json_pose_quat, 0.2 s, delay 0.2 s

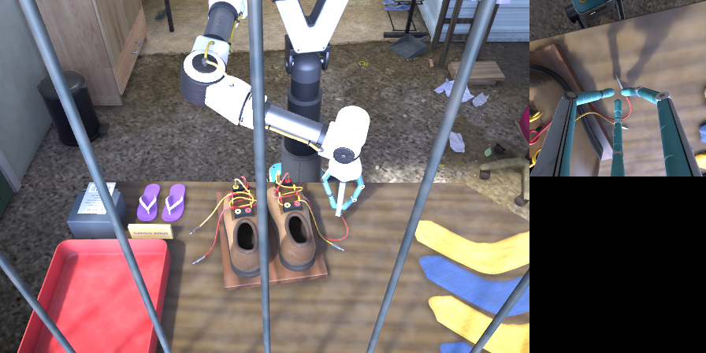R 500 -5 839, 0 0 -100, 77 64 0, 16, tips 0 -14 200, 13 7 199, -12 7 199. Base. Camera 1298 -304 1835, -69 8 -72, 14 99 -2
{"arm": {"position": [0.500, -0.005, 0.839], "rotation": [0.001, 0.426, 0.905, -0.001], "gripper": 0.016, "thumb": [0.000, -0.014, 0.200], "index": [0.013, 0.007, 0.199], "middle": [-0.012, 0.007, 0.199]}, "base": [0.000, 0.000, 0.000]}

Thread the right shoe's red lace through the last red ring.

{"arm": {"position": [0.499, -0.003, 0.838], "rotation": [-0.001, 0.696, 0.718, -0.001], "middle": [-0.013, 0.008, 0.199]}}
